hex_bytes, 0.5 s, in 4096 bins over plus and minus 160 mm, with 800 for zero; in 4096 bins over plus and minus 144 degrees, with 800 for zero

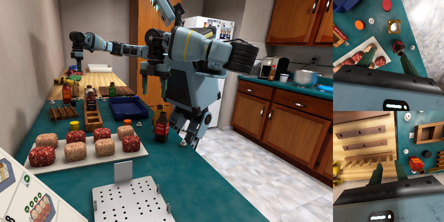R -580 186 1280, -1 100 2, 49 2 -87, 34. L -39 180 745, 0 100 0, 94 0 -34, 72. Base. Camera 378, 2 32 95, 100 -7 0

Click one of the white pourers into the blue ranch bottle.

6F3AA6AA37FE7FE7B3AFF78BA0C9318008008005877FF7FC800
